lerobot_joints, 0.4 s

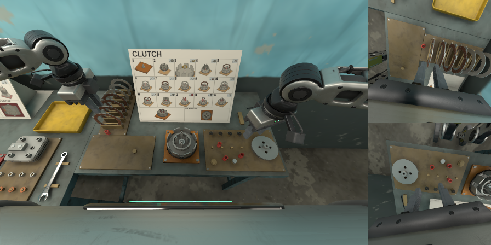R joints 86 64 -104 130 77 -78 48, 322 -230 133, 0 0 -100, -33 94 0, 42. L joints 81 65 -90 106 84 -83 -50, 419 311 151, 0 0 -100, 100 -1 0, 20. Torso joints 476. Base. Head 0 57. Camera 110 0 526, 54 0 -84, 0 -100 0
{"right_j1.pos": 86.1, "right_j2.pos": 64.5, "right_j3.pos": -103.7, "right_j4.pos": 130.3, "right_j5.pos": 77.3, "right_j6.pos": -78.0, "right_j7.pos": 48.2, "right_grip.pos": 39, "left_j1.pos": 80.7, "left_j2.pos": 65.2, "left_j3.pos": -90.1, "left_j4.pos": 105.9, "left_j5.pos": 83.9, "left_j6.pos": -82.8, "left_j7.pos": -49.6, "left_grip.pos": 18, "t1.pos": 476.0, "forward.pos": 0.0, "left.pos": 0.0, "turn_left.pos": 0.0, "pan.pos": -0.1, "tilt.pos": 57.3}

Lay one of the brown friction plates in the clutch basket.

{"right_j1.pos": 86.1, "right_j2.pos": 64.5, "right_j3.pos": -103.7, "right_j4.pos": 130.3, "right_j5.pos": 77.3, "right_j6.pos": -78.0, "right_j7.pos": 48.2, "right_grip.pos": 39, "left_j1.pos": 80.7, "left_j2.pos": 65.6, "left_j3.pos": -90.0, "left_j4.pos": 105.2, "left_j5.pos": 83.9, "left_j6.pos": -82.9, "left_j7.pos": -50.7, "left_grip.pos": 18, "t1.pos": 476.0, "forward.pos": 0.0, "left.pos": 0.0, "turn_left.pos": 0.0, "pan.pos": 0.0, "tilt.pos": 57.2}
